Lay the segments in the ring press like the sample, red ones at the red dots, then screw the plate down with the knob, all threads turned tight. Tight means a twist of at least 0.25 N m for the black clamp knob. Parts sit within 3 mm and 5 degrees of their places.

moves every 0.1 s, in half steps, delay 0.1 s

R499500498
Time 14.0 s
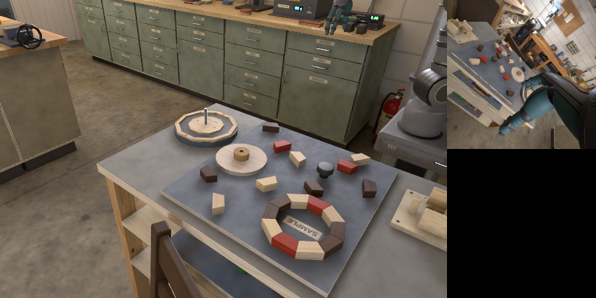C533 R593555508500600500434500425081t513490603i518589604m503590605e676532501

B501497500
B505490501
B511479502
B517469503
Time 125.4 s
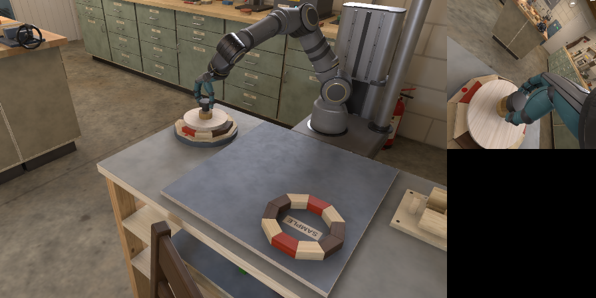C533 R490607483500600499428501569049t513507605i517569606m503569605e566552518

R503502498501350502500t500501500
R503500498499350503500e524520617
R501496497498350504500t500501500
R499490498495350503500
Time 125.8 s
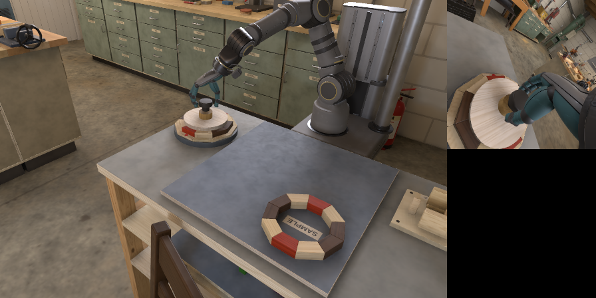C533 R491608482502600501400502494051t513507605i517571605m503570605e578547531

R497488502495350503500
R498492504495350503500
R498498504497348502500
R499502503498348501500
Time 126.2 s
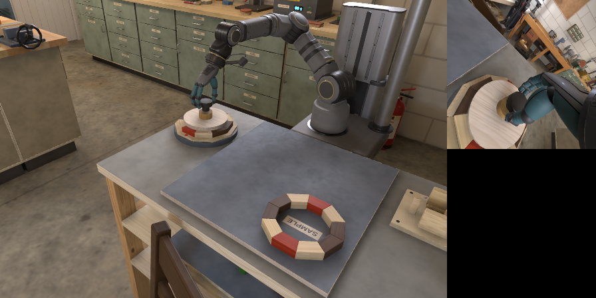C533 R491606482500600501436501423051t513508605i517571605m503570605e568565552

R500504500497348499500
R500506500497350499500e406562402
R502504499497368499500e426526386
R502502499498392501500
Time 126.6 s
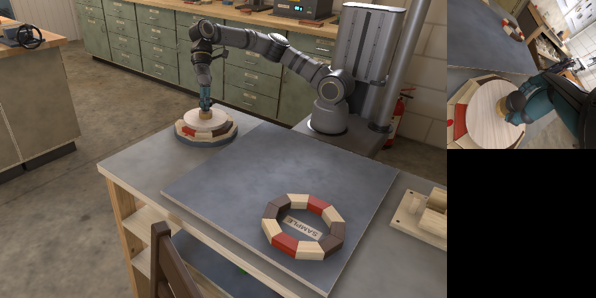C533 R491607483500600500512500401051t513508605i517571605m503570605e552581547

R503498498500430500500e469496417
R502498499500462500500
hold
R500498500
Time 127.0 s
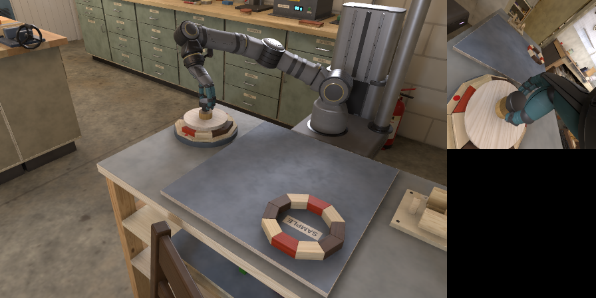C533 R491607483500600499549499413051t513508605i517571605m503570605e545582533

hold
hold
Rt500503500i501498500m500497500
R498498501501504502500t500508500i501492500m500492500
R498498501501506502500t500512500i500488500m500488500
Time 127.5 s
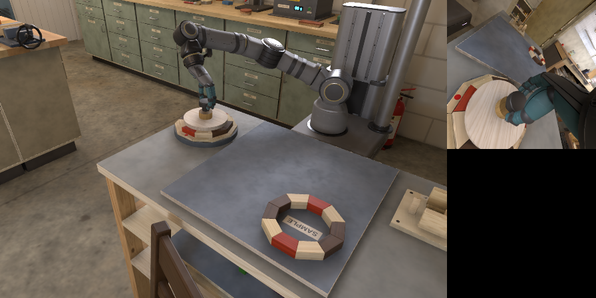C533 R491607483500600499550499413050t513508605i517570605m503570605e545582532

R498498501500510500500t500503500i500499500m500499500
R500500500500530500500t501509499i500497499m500500499
R499500498500556500500t501519496i499490498m500496498
R499498498500590500500t502524494i499486497m500493498
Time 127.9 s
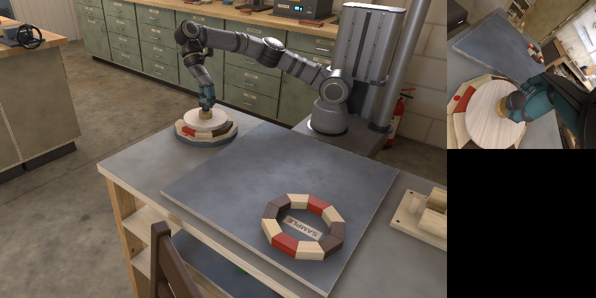C533 R491607483500600500544500410039t513513605i518565605m503565605e546582534

R501498497500618500500i499486497
R501498497499636498500t502526493i499482496m500490498
R501498497497646499500
R499500496497648499500
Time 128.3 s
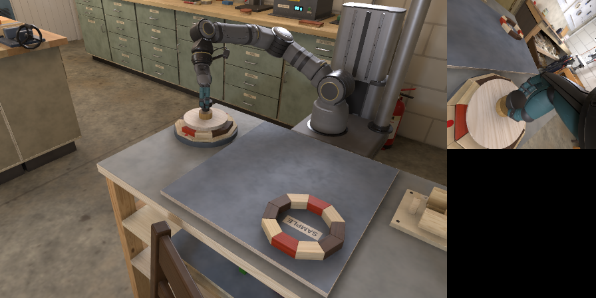C533 R491607483500600501490501401036t513515604i518564605m503563605e557574548

R498500497497650499500
R497502499498650501500
R497504499498650501500
R497504499498650501500
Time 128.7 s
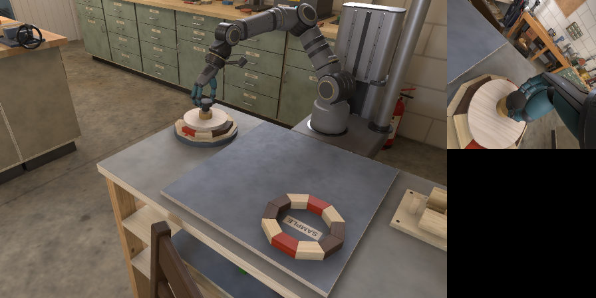C533 R491607483501600501421501439036t511515605i518563605m503563605e575554543

R497500502499650503500
R497500502499652503500t505527492
R497500502501652504500
R497500502502652503500e400544460
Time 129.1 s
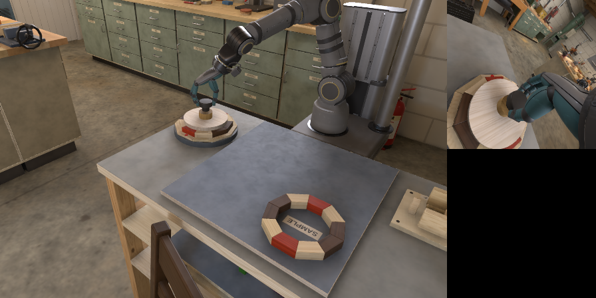C533 R491607483502600499401502515036t511515605i518563605m503563605e582544521

R497500502504652502500e379566462
R497500502503652501500
R498502504504650499500
R499502503504632499500
